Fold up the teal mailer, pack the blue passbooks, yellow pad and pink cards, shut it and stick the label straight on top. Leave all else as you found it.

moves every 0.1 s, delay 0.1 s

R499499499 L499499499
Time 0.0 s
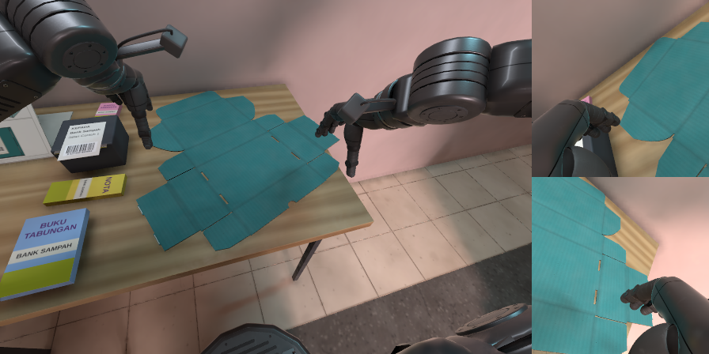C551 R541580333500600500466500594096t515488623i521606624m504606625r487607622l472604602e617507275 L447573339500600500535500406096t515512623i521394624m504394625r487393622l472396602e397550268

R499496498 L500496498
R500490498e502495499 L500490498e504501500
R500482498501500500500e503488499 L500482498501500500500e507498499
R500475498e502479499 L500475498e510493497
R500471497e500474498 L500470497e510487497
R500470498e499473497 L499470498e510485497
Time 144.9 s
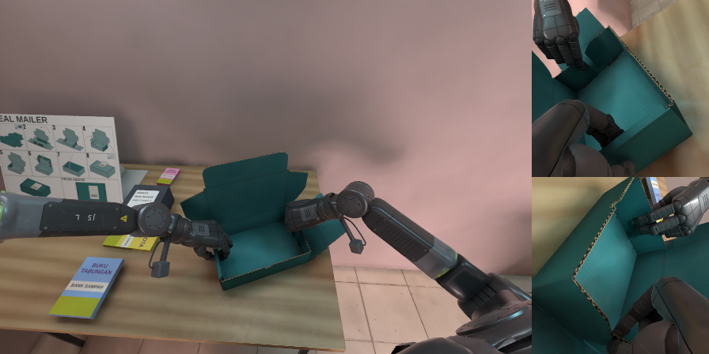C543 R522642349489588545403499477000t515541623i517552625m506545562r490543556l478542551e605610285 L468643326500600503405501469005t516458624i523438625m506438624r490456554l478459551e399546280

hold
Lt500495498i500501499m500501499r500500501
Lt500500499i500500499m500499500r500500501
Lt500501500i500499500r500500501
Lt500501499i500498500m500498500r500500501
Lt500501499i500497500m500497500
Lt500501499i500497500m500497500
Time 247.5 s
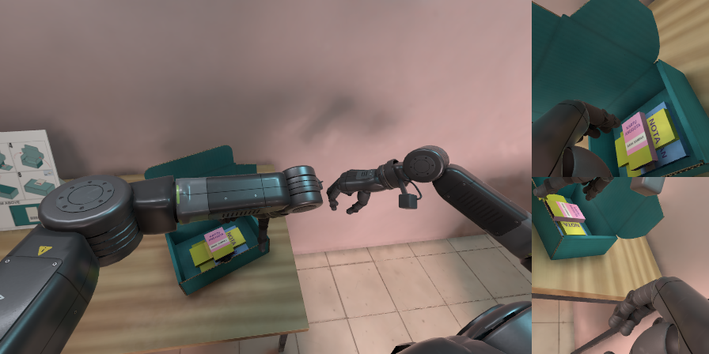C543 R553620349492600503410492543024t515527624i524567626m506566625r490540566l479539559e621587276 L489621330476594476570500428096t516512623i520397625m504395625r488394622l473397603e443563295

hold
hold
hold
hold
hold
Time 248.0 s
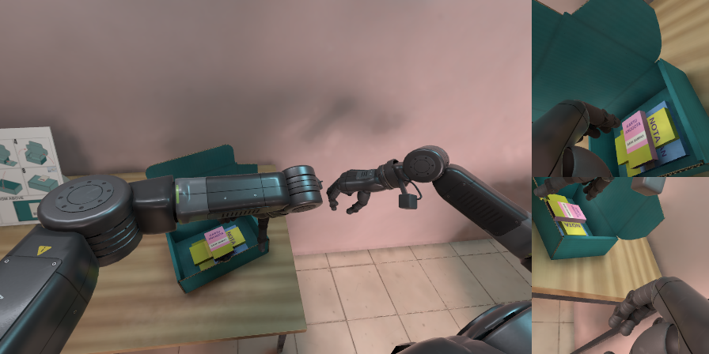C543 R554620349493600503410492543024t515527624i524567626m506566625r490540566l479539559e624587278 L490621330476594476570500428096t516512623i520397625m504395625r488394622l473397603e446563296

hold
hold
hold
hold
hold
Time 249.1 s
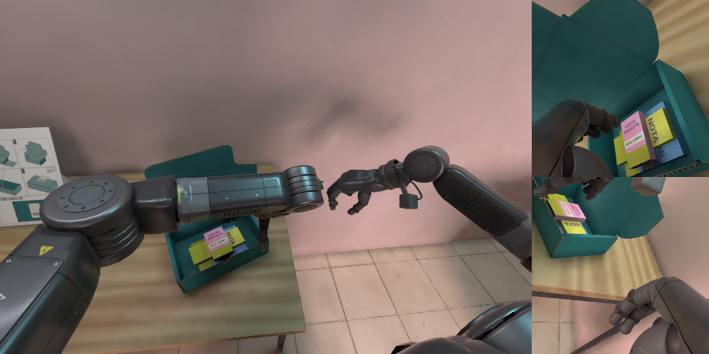C543 R554620349492600503410492543037t515521626i524575627m506571626r490539570l479538561e624587277 L490621330476594476570500428096t516512623i520397625m504395625r488394622l473397603e445563295

Rt501477496i498519496m498525498r496566538l493557538
Rm499517497r499554514l492559514
Rr501527499l497535496
Rr501509498l500515494
Rl500507496
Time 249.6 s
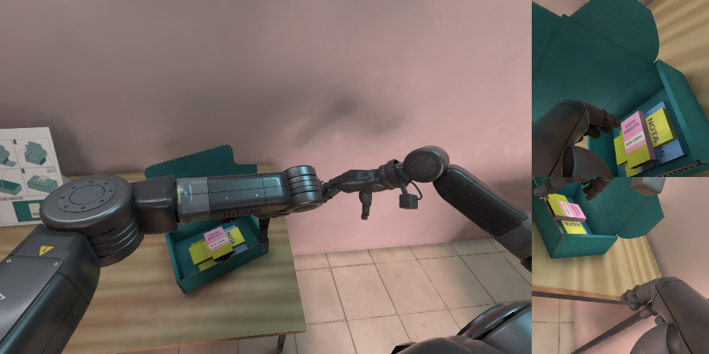C543 R554620349492600503410492543096t515488623i521605624m504606625r487603622l472598606e624587277 L490621330476594476570500428096t516512623i520397625m504395625r488394622l473397603e445563295

hold
Le504494501
Le504484501
Le506474501
Le509472501
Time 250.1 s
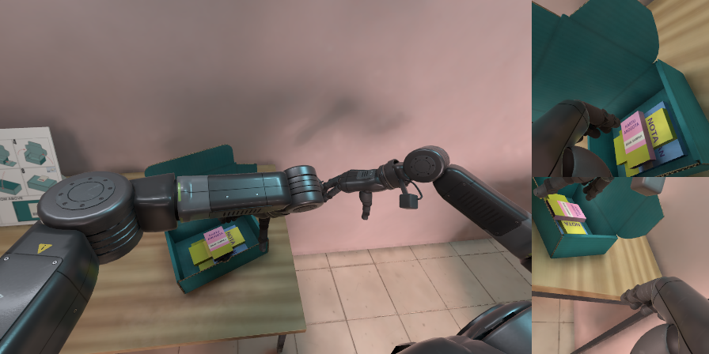C543 R554620349492600503410492543096t515488623i521606624m504607625r487607622l472602603e624587277 L490621330476594476570500428096t516512623i520397625m504395625r488394622l473397603e446561296

R494498501502495501500t500511502i500495501m500494500r500495500l500495503 L495498498500505500500t499496501i501504500m500505500r500505500l500504502e504469500
R483494505506484502500t500517502i500490501m500489500r500490500l500491505 L485496496501517502500t499491501i501510500m500510500r500511500l500509504e487468498
R473491509510475503500t500517501i500488500m500487500r500488500l500489505 L474493495503527503500t499490501i500510500m500512500r500512500l500510505e471470497
R468490511512471504500t499512500i500488500m500488500r500488500l500490503 L469493494503532503500t500488500i500507499m500512500r500512500l500509503e460475494
R467491511513470505500t499504500i500489500m500488500r500488500 L469493494503532503500t500489500i500507499m500512500r500511500e457476491
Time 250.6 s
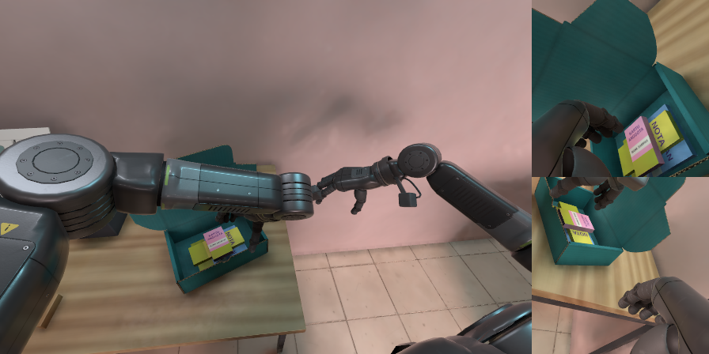C543 R548619351489599508404488526078t516503625i521595625m504596625r487597622l472594608e621587282 L485620329470594483555503417082t515503625i521407626m504404625r488404622l473408608e441547295

R467490512513469505500t500503500i500494500m500495500r500495500 L470493494503532503500t500491500i500504500m500505500r500505500l500503500
R468491512513469505500i500496500m500496500r500495500 L470494493503532503500t500496500i500504500m500504500r500504500
R469490512512470504500t500506500i500500501m500501500r500498500 L470493494502532503500m500501500
R469491511512470504500t500501500i500499500m500498500r500499500 L470493494502532503500t500493500i500505500m500503500e452480477
R469490511512470504500t500502500i500498500m500499500r500499500 L469493494503532503500t500501500i500499500m499500500e454482473
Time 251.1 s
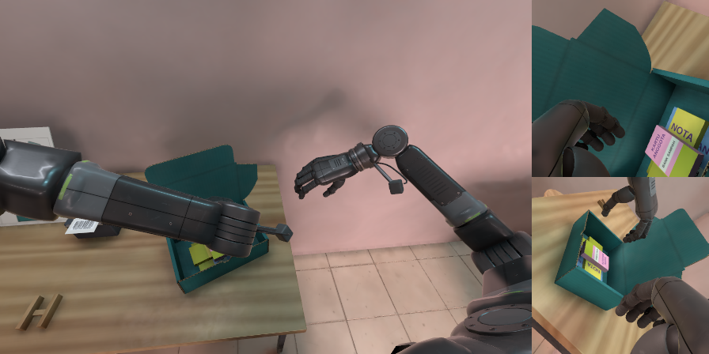C543 R533614357474595519406480474061t515510624i521585626m504586625r488585622l472587609e608595297 L470617328462592506505509400063t515492625i521414626m504414625r488415622l473413609e420536289

R469490511513470505500t500498500i500499499m500498500 L469493493503532503500t500492500i500504500m500503500
R470490512513470504500 L469493492503532503500t500502500i500500499m500500499
R469491512513470504500i500501500 L469493492503532503500i500501500m501500500
R469491512512470504500 L468493493503532503500m500499500e452491452
R469491512512470504500 L468493494503532503500e457491449
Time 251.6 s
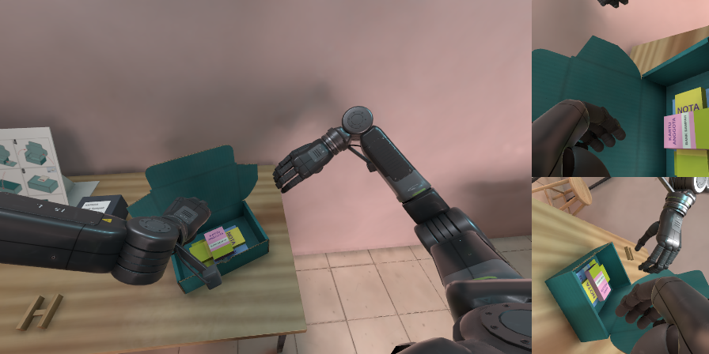C543 R518610363458588521432484428059t515510625i521584625m504584625r488585622l472587609e590597313 L457614326466589530453512413058t515489625i521416625m504416625r488415622l473413609e397530272

R469490512512470504500e461479529 L468493494503532503500e464491449
R474491510511475504500e469477523 L468493494503532503500e471492451
R485494505507485502500 L468493494503532503500e478490457
L473494495502528502500
L482496496501519501500
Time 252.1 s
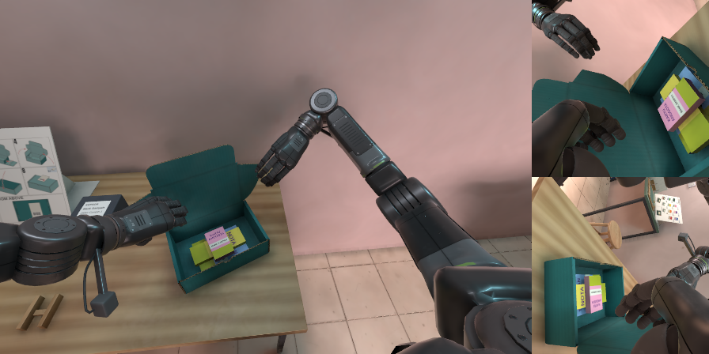C543 R506607368444582514469495405060t515510625i521585625m504584625r488585622l472587609e574589324 L442611324482585549414511449059t515491625i521416626m504416625r488415622l473413609e381526249

L490497498501511501500
R501499500 L495497500501507500500
L495497500501507500500
L493498498500507501500e497502495
L493499497500506501500e495505493
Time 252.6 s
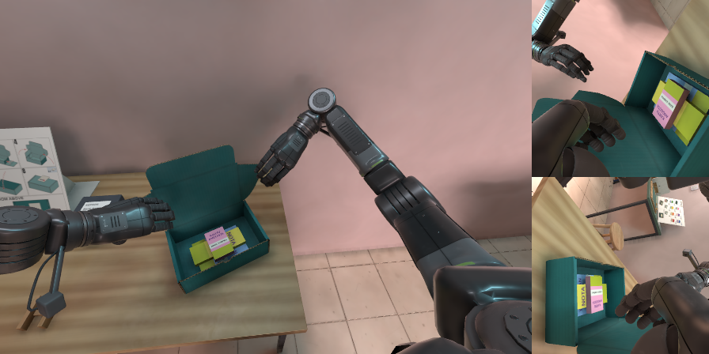C543 R505607368444582514470496405060t515510625i521585625m504584625r488585622l472587609e574589324 L437610324493584554405511470059t515491625i521416626m504416625r488415622l473413609e378524243

L492499497500506502500e493509492
L492499498500507502500e493510492
L493497499501507501500e493510492
L487496498502514501500e489521488
L478494497502524502500e483535482
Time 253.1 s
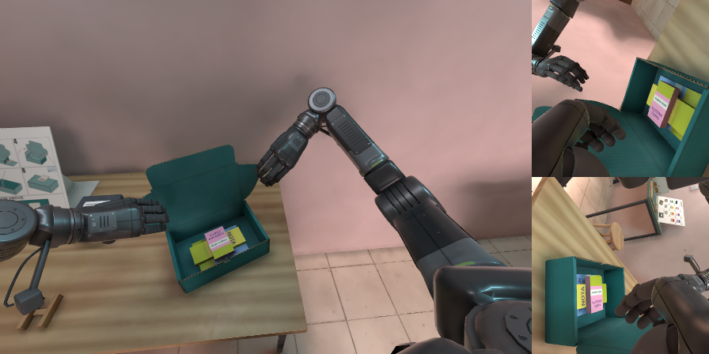C543 R505607368445582514469496405060t515510625i521585625m504584625r488585622l472587609e574589325 L433609323497584554402509481059t515491625i521416626m504416625r488415622l473413609e376528239

L468494496503530503500e483542482
L466494496503531503500
L476495497502523502500
L490496498501512501500
L500498499
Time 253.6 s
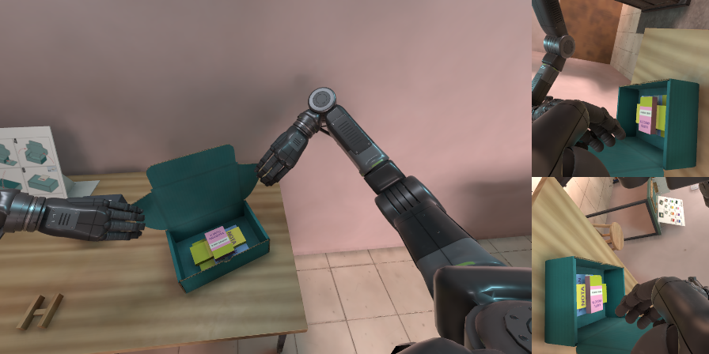C543 R506606368445582514469496405060t515510625i521585625m504584625r488585622l472587609e574589325 L422607322517582555403505522059t515491625i521416626m504416625r488415622l473413609e371542234

hold
hold
hold
hold
hold
hold
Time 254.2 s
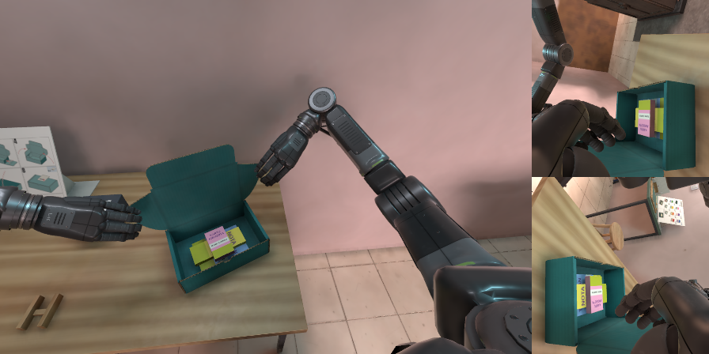C543 R506606368445582514469496405060t515510625i521585625m504584625r488585622l472587609e574589325 L421606321518582555403505525059t515491625i521416626m504416625r488415622l473413609e371542234

R492501510499500500500 L496502514
R482504521 L493505527499500500500
R472506521499500499500 L498507536
R468505512 L508505533499500500500
R468502496 L521502525
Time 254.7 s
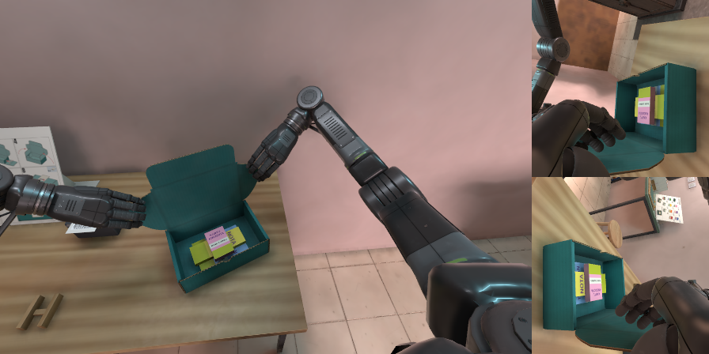C543 R498608374445583513469494405060t515510624i521585625m504584625r488585622l472587609e566586328 L420609331518583553403505525059t515491625i521416626m504416625r488415622l473413609e373543242

R472499484501501501500 L529499515
R485500478502502503500 L527499501503499500500
R498501477503502504500 L522500489505498500500
R508502477504502505500 L516501481507497500500
R509501477503502505500 L514502479507497500500
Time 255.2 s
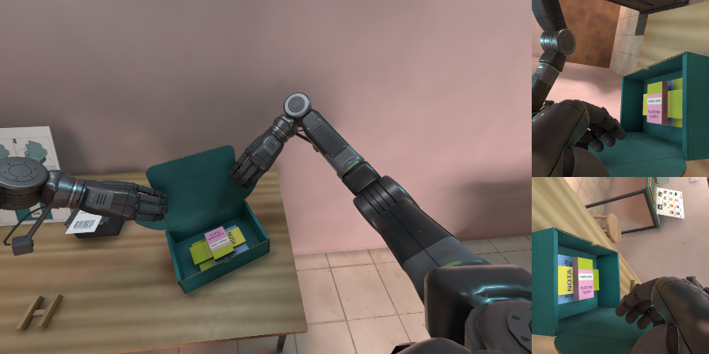C543 R490609367443581516468496405060t515509624i521585625m504584625r488585622l472587609e564591326 L431609335517581557403504524060t515491625i521416626m504416625r488415622l473413609e376543249

R510503478501503505500 L513503479505497499500
R509504479499505506500e526515483 L512504480504496497500
R509506481497507508500 L511505483504493494500
R507505483495510510500 L510506485506490490500t500498500
R505505486493513512500 L509504488507487487500t501498500
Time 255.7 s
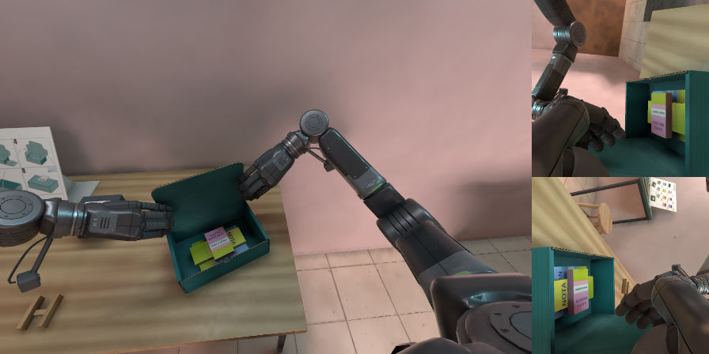C543 R494611358437574521460493409061t514508624i521585625m504584625r488585622l472587609e576599318 L436612327516575565402507516061t514492625i521416626m504416625r488415622l473413609e372545240

R503503489492515514500 L507503491508485486500
R501502492492516515500t501502500 L507501494508484485500
R500501493492516516500t502502500 L507502496508484485500
R499501493493514515500l499499500 L506501497508486486500t503498500l499501501
R499500493493513513500t503502500 L506500497507487487500
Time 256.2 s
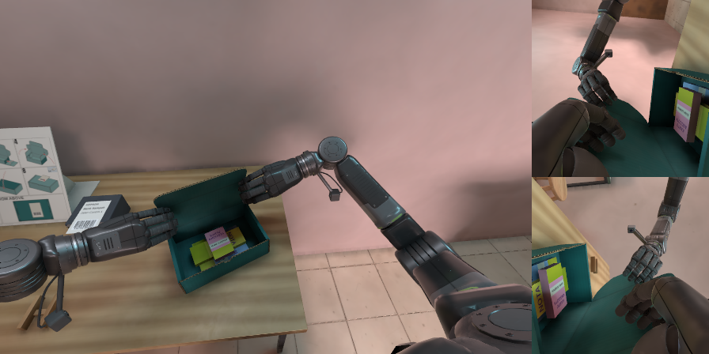C543 R494612354427562530444471423061t513508624i521585625m504584625r488585622l474588609e585610306 L440613324514562577404529494060t513491624i521416626m504416625r488415622l473412609e368560229

R497500494493513512500t504502500 L507499498507488488500
R496499493493513512500t504503500l498499501 L508499500507487488500t504498500
R495499493494512512500l498498501 L509498501507488488500l499500500
R491499490494512512500t505503500l498499501 L513498502507487487500t505497500l499499500
R487498488494512512500 L517498504507487487500l500500499
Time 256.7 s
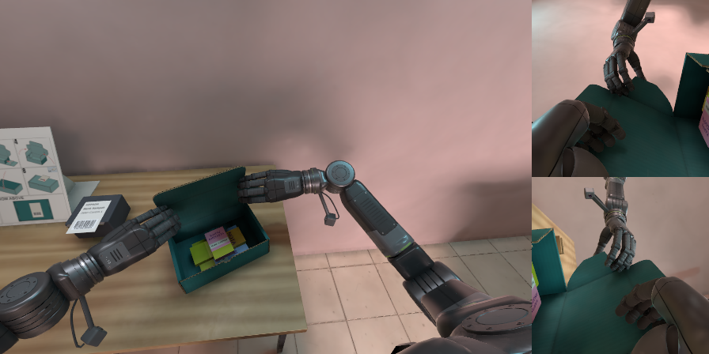C543 R492612352423550540436450441061t514508624i521585625m504584625r488585622l472586610e587620291 L443612325508550586416550479061t514493624i521416626m504416625r488415622l472413610e373588217

R483498486495510510500t504504501 L520498506506489490500t504496500
R482498487496507508500l500500499 L520498509504492493500t504495500e527543502
R492498496t503505501l501501499 L507497505l500499500e515523498
R507498508499501502500 L490497498501499498500e503505488
R518495520t502504500 L474495495501500499500e493490482
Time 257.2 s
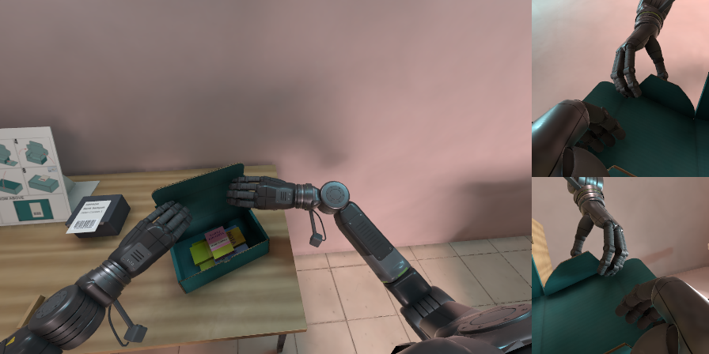C543 R488610349423544546437441451059t517510625i521585625m504584625r488585622l473587609e585625284 L447611326503545589424559472059t517490624i521416626m504416625r488415622l473413609e382604214

R520493525 L469493496t501497501
R522488525497501500500 L467488496498499497500
R525484522493503499500t500500499 L468483493495498495500t499499500
R528479520489504498500t498498500 L469479488493496493500t498502500
R529477517488504497500t498497500e523478514 L471477485491496491500
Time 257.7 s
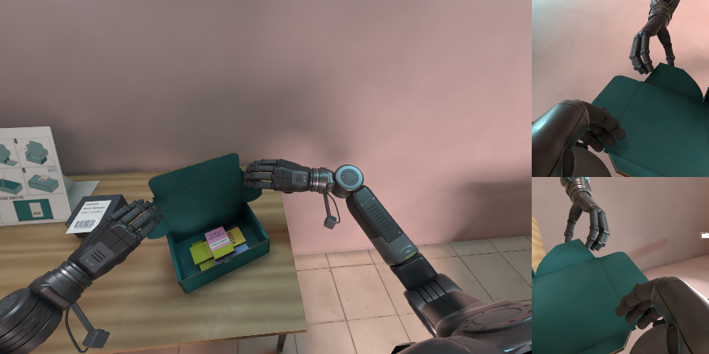C543 R498606359424547545435438456057t518512624i521585625m504584625r488585622l473587609e587621289 L434606324503548588427562469056t517487625i521416626m504416625r488415622l473413609e377596207

R522482511491503498500 L480483488493497493500t498503500
R511491505t499499500 L490491495
L498498499
hold
hold
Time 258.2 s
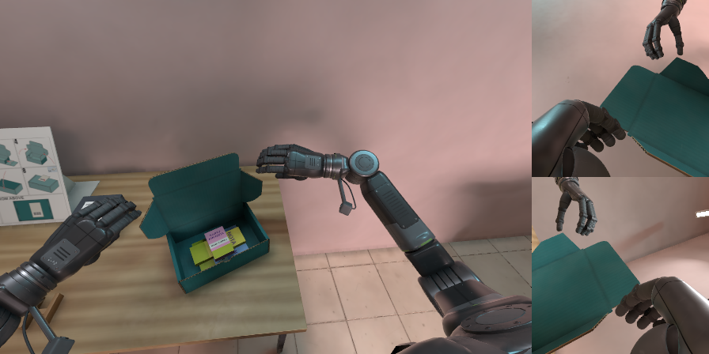C543 R505601363427553542433436464060t515510625i521585625m504584625r488585622l473587609e593615293 L427601320505554584434565462059t515490625i521416626m504416625r488415622l473413609e373585202

hold
R509512484491506500500 L501484510495491495500t500502500i500498500m500498500r500498500l500498500
R518525468482512500500 L501468519489482490500t500506500i500494500m500494500r500494500
R524534457477515501500 L502457524485477487500
R525533457477516502500 L503458523484477487500l500498500
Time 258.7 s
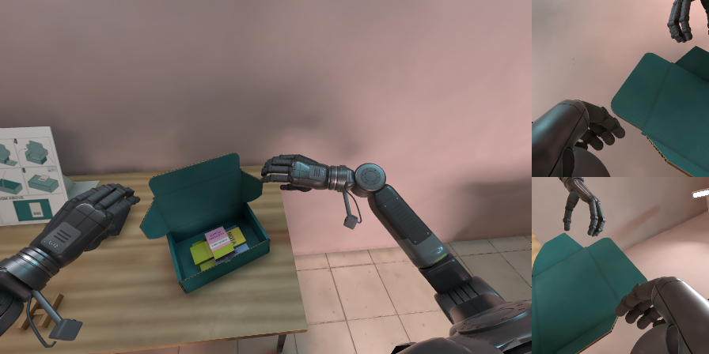C543 R509607355431560541430432480060t515510625i521585625m504584625r488585622l473587609e599616285 L427594324497561579445566448067t515494625i521412626m504412625r488411622l473411609e372583206

R524534457477516502500 L505461525484477487500l500498499e503497562
R520534457476515501500 L507462528485477487500l500498499e511499574
R506533458478514501500 L514466532485477487500e521498586
R490528460481512500500 L521471536485477487500e532495591
R470518467488508500500 L530479539486479489500e541490589
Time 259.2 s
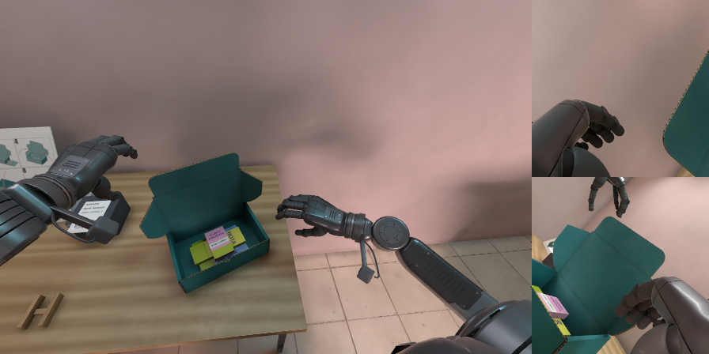C543 R517623335439572533432431524060t515510625i521585625m504584625r488585622l473587609e613611259 L430577337487580558485556419071t515496625i521410626m504410625r488409622l473411609e374581238

R456507476 L536486540488482490500
R446501482 L541493541490484491500
R443498484 L544495542490484491500
R458498488500500500500 L545496541490484492500
R479498494 L545496540491485492500
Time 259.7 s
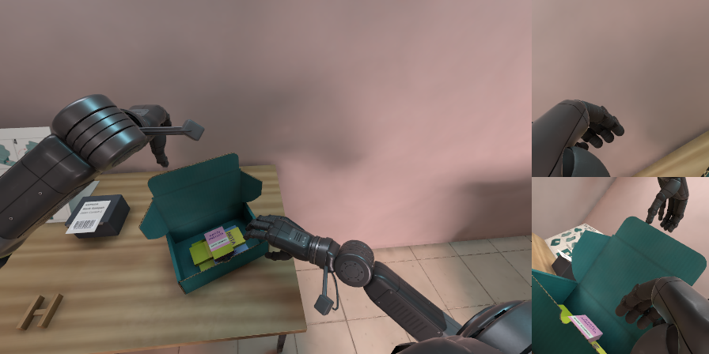C543 R495627323440574530433433533060t515510625i521585625m504584625r488585622l473587609e601622254 L448572355488592537518539410071t515496625i521410626m504410625r488409622l473411609e396576274

R496500499500500500500 L533497529494489494500
L517499515
hold
hold
hold
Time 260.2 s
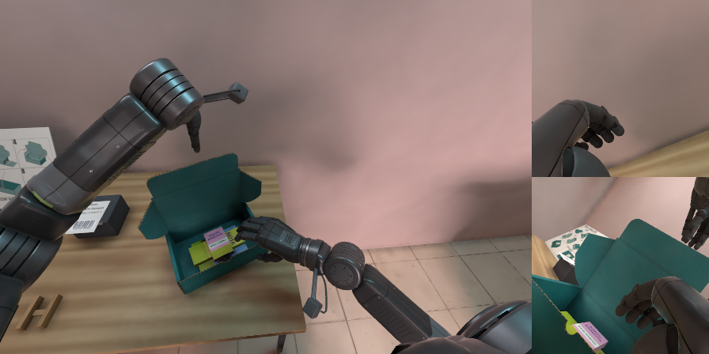C543 R492627322440574530434433533060t515510625i521585625m504584625r488585622l473587609e595626253 L459572364490595529531531410071t515496625i521410626m504410625r488409622l473411609e414571287

R499499499 L499500499500500500500
L500500500
Rt510505501i500507500m500502501
Rt538525496i501520497m500517502r499508500l499502500
Rt553549481i504545483m500542496r498523499l496511496
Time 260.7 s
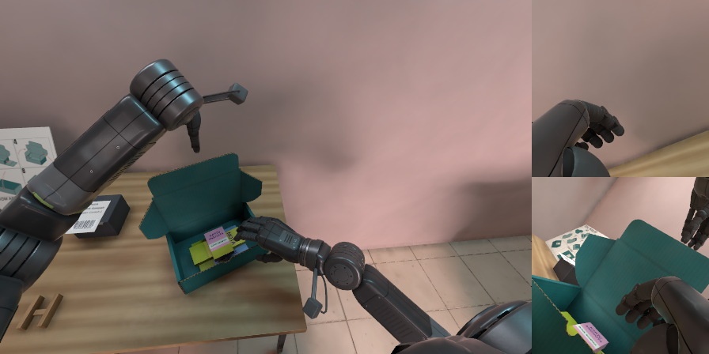C543 R492627322440574530433433533060t522512625i521589625m504586626r488585622l473587609e595626253 L459572364490595529531531410071t515496625i521410626m504410625r488409622l473411609e414571287

Rt542567463i505544478m500551487r497540491l492521490
Rt505570454i504534477m500547477r496543483l490527483 L499499499
Rt487548467i502515487m500523485r497534479l492523483
Rt485524484i501508492m500510491
Rt492508495m500506494r499509491
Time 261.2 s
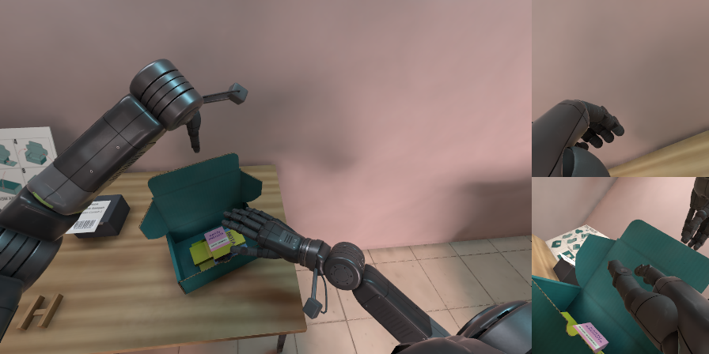C543 R493627322440574530434433533030t562599577i526641599m504648607r483639603l461619590e595626253 L459572364490595529531531410071t515496625i521410626m504410625r488409622l473411609e414571287

R499499500t495503499l499502497
R489499505 L499508499
R477499511l499502497 L500519498e496509496
R470498514 L502524494
R472498513 L504520489
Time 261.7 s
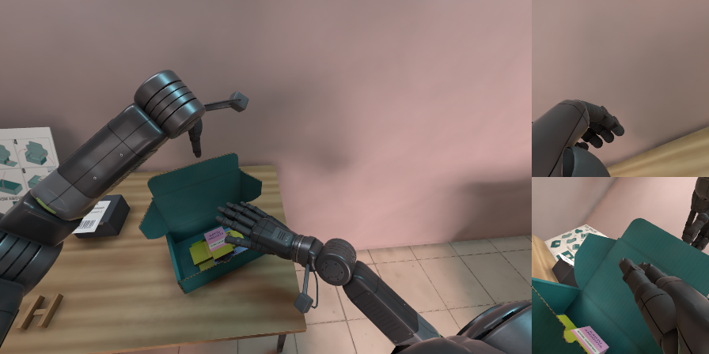C543 R487627325440574530433433533029t556604575i527643597m504653602r482645598l460623585e590628255 L459576364490595529531531410071t515496625i521410626m504410625r488409622l473411609e413572287

R478496510t501500500e472511509 L507514483
R484496507 L510509479
R491496503t501500500 L511505478e498502499
R496498501t499500500 L512505477e495495499
L512505478e493489500
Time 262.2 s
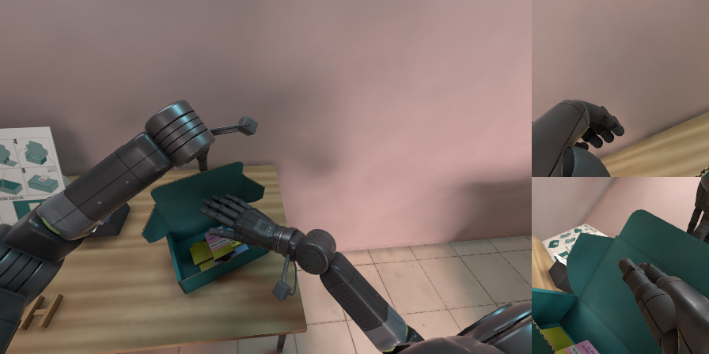C543 R479626329440574530433433533030t557604575i527643597m504653602r482645598l460623585e579633260 L464582356490595529531531410071t515496625i521410626m504410625r488409622l473411609e413577285

Rt499500500 L512505478t500501499e494487500
L510507481498500500500e495487501
L508509483496500499500t500502499e496487501
L507512486495500498500t500504500e497488501
L506513488494500498500t501507500e495488500
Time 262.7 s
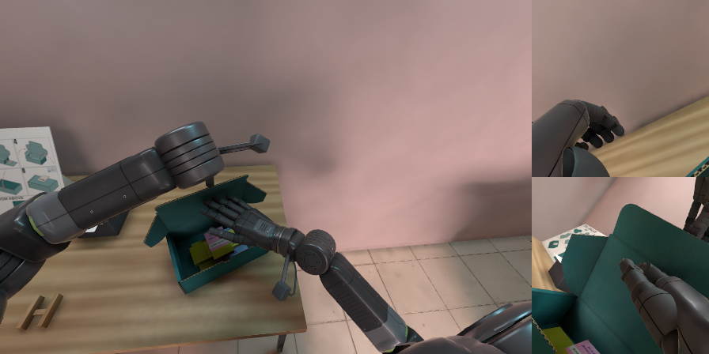C543 R479626329440574530434433533030t555604574i527643597m504653602r484643599l460623585e578633260 L468586347491596527532528409066t514491624i521410626m504410625r488409622l473411609e410571285

Rr497502497 L505515490494500498500t501510500e496489500
Rr497503496 L504518492494500498500t502512500e496490500
R497504503 L503520494495500498500t502514500e497497499
R497511505r496504495 L501521496495500498500t502515499
R506516502r495504496 L500520498495500498500t502515499
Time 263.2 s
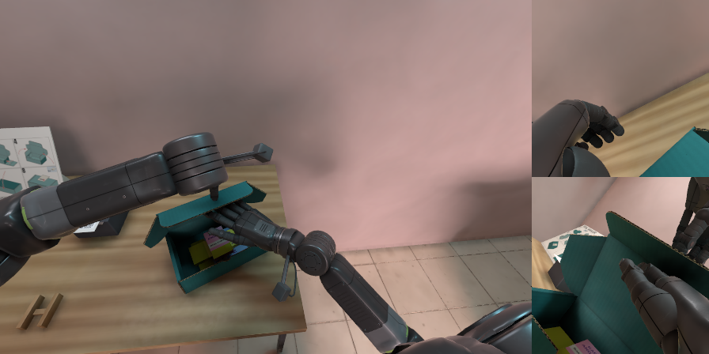C543 R479626329439574530434432532030t555604574i527643597m504653602r485644598l460623585e579633260 L471592343494598519533520408067t514492625i521410626m504410625r488409622l473411609e408566285

R518517496 L499520500494500498500t502512498
R528515489 L499518502494501498500
R532512485r501498502 L499517503494501498500t500504499
R535509486r502498502 L497517504494500499500t500501500
R538505491 L496517505496500499500t500498501
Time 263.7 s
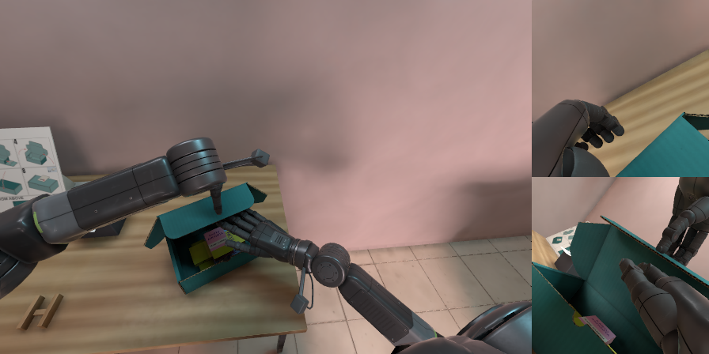C543 R490634326440574530434433533030t555604574i527643597m504653602r481646596l460623585e591628256 L471601343497600509533509406080t516505623i521410626m504410625r488409622l473411609e408570284

R542497501e552460509 L495517507501500500500t500496501
R546488512r501500500e555448521 L494515508506500502500t500495501
R546482520e546450520 L496501505504500502500t500494501
R546480523e531462506 L498483502497500499500t500494501
R532485517 L497468505t500493500
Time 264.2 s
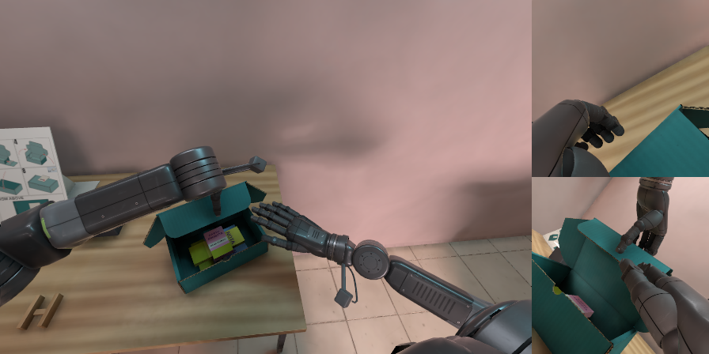C543 R511630329440574530433433533030t555604575i527643597m504653602r482645597l460623585e615607261 L469605346496600509533510406076t515502624i521410626m504410625r488409622l473411609e408573284

R515491508 L493461511500500499500t500494500
L489459517505500501500e500475504
L486458522507500502500t501497500
L488468518506500502500
L494483509t500501500
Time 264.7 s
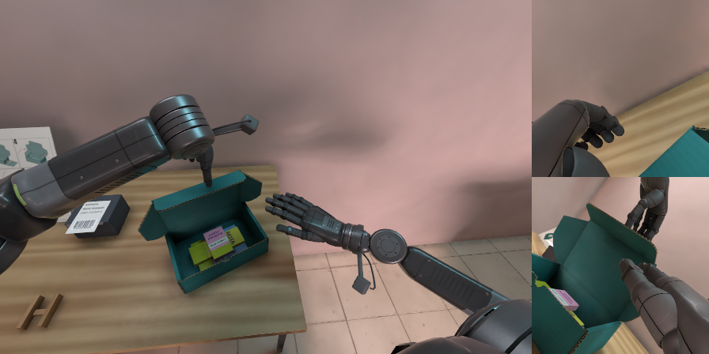C543 R517627333440574530433433533030t555604575i527643597m504653602r483645597l460623585e619603260 L465586353496599511533512406069t515495624i521410626m504410625r488409622l473411609e408563285

Lt500502500
hold
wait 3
L498499500
hold
L498499499
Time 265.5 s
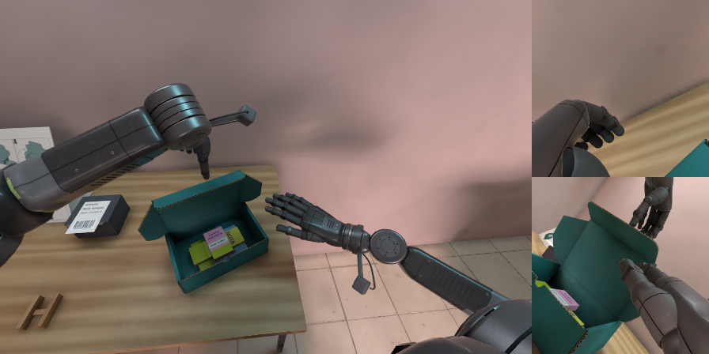C543 R517627332440574530433433533030t555604575i527643597m504653602r483645597l460623585e619603260 L464584354496599513532514406071t515496624i521410626m504410625r488409622l473411609e408561285

hold
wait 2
Rt501500500i500499501
Rt514489506i499494507m500496503r500499501
Rt523463523i497482517m500484513r501492508l501498503
Rt510434540i496473521m500468520r502486513l504496506
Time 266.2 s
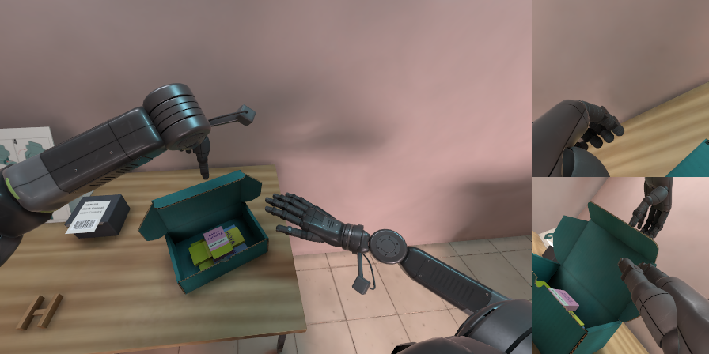C543 R517627332440574530433433533030t559602576i526642599m504652603r483645597l460623585e619603260 L464584354496599513532514406071t515496624i521410626m504410625r488409622l473411609e408561285

Rt472413544i496474518m500468517r504470520l508490511
Rt440419527m500475509r504477514l510484514
Rt448448509m500486504r502486507
Rt475476498i499493503m500490501r501489504l504492506
Rt493491497l502497502
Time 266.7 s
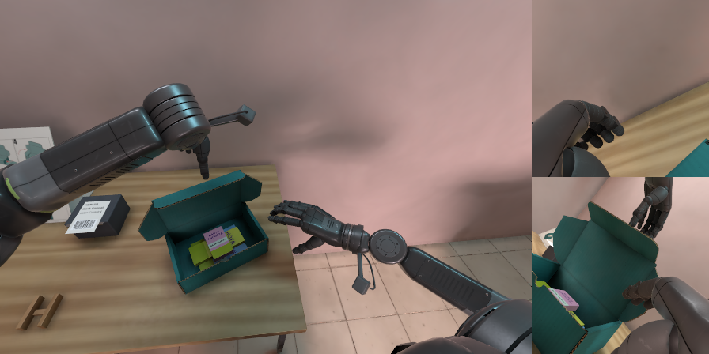C543 R517627332440574530433433533096t525497626i522611622m504612625r487615618l470608600e619603260 L464584354496599513532514406071t515496624i521410626m504410625r488409622l473411609e408561285

R499494505498498498500t495504500i500493503m500493500r500490502l501496503 L494499496500502500500t500498500i500503500m500503500r500503500l499499500
R501481521493493493500t495511501i500490502m500490501r500489501l501493504e509475543 L477499486502507498500t500494500i500502500m500501500
R505468537488489487500t497516501i500489501m500487500r500487500l501492504e505470563 L460500476503512496500t500498500m500502500
R506462545487488484500i500488500m500488500r500487500l501493504e492481566 L452501472503515494500i500501500
R505464543487489484500t500504500i500490500m500490500r500495500l501492503e478498558 L455501473503515495500
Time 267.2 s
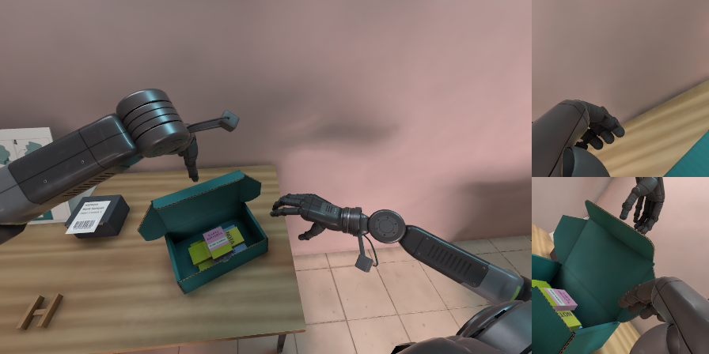C543 R518620341446583516423444532077t515503625i521595626m504595625r487595621l472597606e619595279 L455584348500599516523516404065t515493624i521412626m504412625r488412622l472410609e392564274

R501468542488491487500t500502500i500496500m500495500r500495500l500493503e464509556 L458499474503514495500m500501500
R495470544489492488500i500501500m499500500e451514559 L459498473503514495500
R486474546491493489500t500506500i500499500m499500500e441511562 L457501472503515495500
R475479548493494490500t499500500i500500499m500499500e439500561 L456509472503517494500
R466483545494496492500t500504500i500497500m500497500r500499500 L458518474503518494500
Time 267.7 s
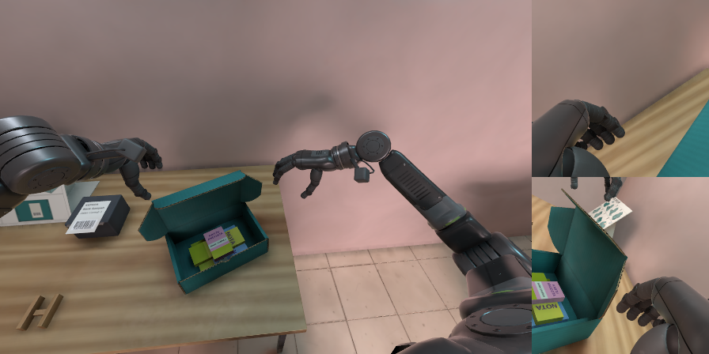C543 R518608359462593495411465529067t515507625i521590626m504589625r487589621l472589609e602599301 L438585337511597519503519402065t515494624i521413626m504413625r488412622l472410609e377568253

R457490529497498495500t500498500i500499500m500498500 L471530483503516494500
R452497510499499497500 L486539492503514496500
R452503493 L500544499502511497500
R458505486 L505541502501508498500
R473504487 L505528502500505499500
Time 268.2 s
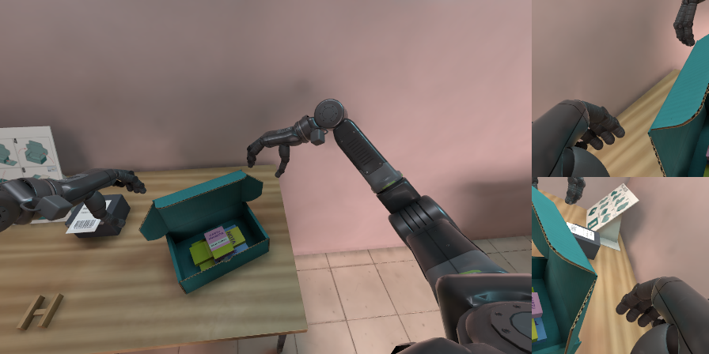C543 R499605371471595487407475527065t515507625i521587625m504587625r487588621l472589609e581597318 L427599330523595520480525405065t515494624i521413626m504413625r488412622l472410609e371574232

hold
hold
hold
hold
hold
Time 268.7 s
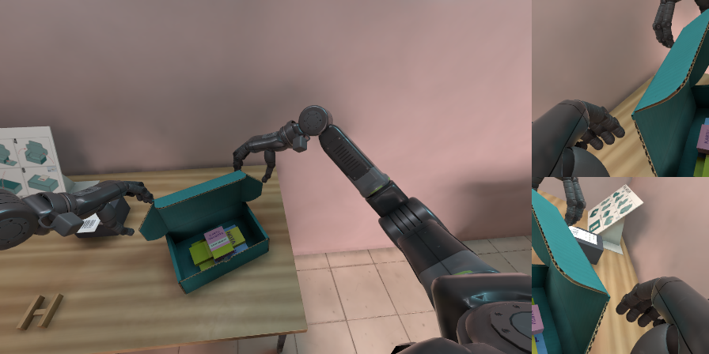C543 R492606367471595488407475527065t515507625i521587625m504587625r487588621l472589609e577598318 L428606331525595519476525406065t515494624i521413626m504413625r488412622l472410609e372577232

L501499500
R502499500 L502498500
hold
hold
hold
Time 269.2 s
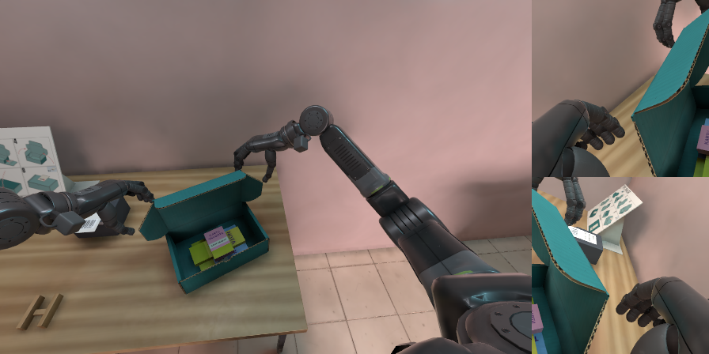C543 R492606368471595488407475527065t515507625i521587625m504587625r487588621l472589609e577598318 L428606331525595519476525406065t515494624i521413626m504413625r488412622l472410609e372577232

R499499498 L502499500
R490499493499500499500 L511500505500500499500
R481500488498500499500 L521500510499500499500
R477501486 L525501513
R479501486 L524501512e509503523
R480500486 L523501510
